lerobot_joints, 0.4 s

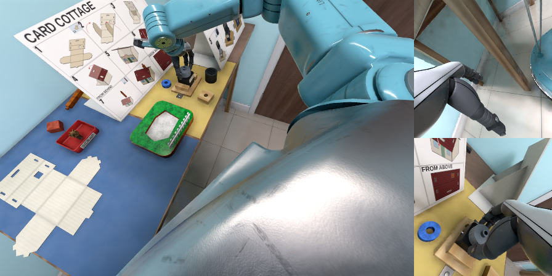R joints 111 43 -112 96 62 -92 120, 584 -325 854, 0 0 -100, 43 -90 0, 51, tips 15 14 124, 22 80 126, 4 80 125. L joints -38 56 -35 95 -97 -25 134, 108 347 508, 0 0 -100, -94 34 0, 96, tips 15 12 123, 21 -106 124, 4 -106 125. Torso joints 204. Base. Camera 159 -44 1237, 34 -32 -88, -69 -72 0
{"right_j1.pos": 111.3, "right_j2.pos": 43.3, "right_j3.pos": -111.7, "right_j4.pos": 96.4, "right_j5.pos": 61.7, "right_j6.pos": -91.6, "right_j7.pos": 119.9, "right_grip.pos": 53, "right_thumb_x.pos": 15.0, "right_thumb_y.pos": 14.0, "right_thumb_z.pos": 124.4, "right_index_x.pos": 21.7, "right_index_y.pos": 79.7, "right_index_z.pos": 125.5, "right_middle_x.pos": 3.7, "right_middle_y.pos": 79.6, "right_middle_z.pos": 125.2, "left_j1.pos": -37.5, "left_j2.pos": 55.9, "left_j3.pos": -35.0, "left_j4.pos": 94.8, "left_j5.pos": -96.5, "left_j6.pos": -24.8, "left_j7.pos": 133.6, "left_grip.pos": 100, "left_thumb_x.pos": 15.2, "left_thumb_y.pos": 12.0, "left_thumb_z.pos": 123.1, "left_index_x.pos": 21.2, "left_index_y.pos": -105.7, "left_index_z.pos": 124.2, "left_middle_x.pos": 4.1, "left_middle_y.pos": -106.2, "left_middle_z.pos": 125.3, "t1.pos": 203.8, "forward.pos": 0.0, "left.pos": 0.0, "turn_left.pos": 0.0}

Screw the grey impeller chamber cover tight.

{"right_j1.pos": 115.9, "right_j2.pos": 60.0, "right_j3.pos": -115.5, "right_j4.pos": 108.3, "right_j5.pos": 54.5, "right_j6.pos": -60.5, "right_j7.pos": 75.8, "right_grip.pos": 52, "right_thumb_x.pos": 15.0, "right_thumb_y.pos": 14.2, "right_thumb_z.pos": 124.4, "right_index_x.pos": 21.6, "right_index_y.pos": 79.9, "right_index_z.pos": 125.6, "right_middle_x.pos": 3.7, "right_middle_y.pos": 79.7, "right_middle_z.pos": 125.2, "left_j1.pos": -38.2, "left_j2.pos": 56.3, "left_j3.pos": -34.5, "left_j4.pos": 95.6, "left_j5.pos": -96.0, "left_j6.pos": -25.0, "left_j7.pos": 133.0, "left_grip.pos": 100, "left_thumb_x.pos": 15.2, "left_thumb_y.pos": 11.9, "left_thumb_z.pos": 123.1, "left_index_x.pos": 21.2, "left_index_y.pos": -105.6, "left_index_z.pos": 124.3, "left_middle_x.pos": 4.1, "left_middle_y.pos": -106.1, "left_middle_z.pos": 125.3, "t1.pos": 200.7, "forward.pos": -0.1, "left.pos": -0.2, "turn_left.pos": 0.0}
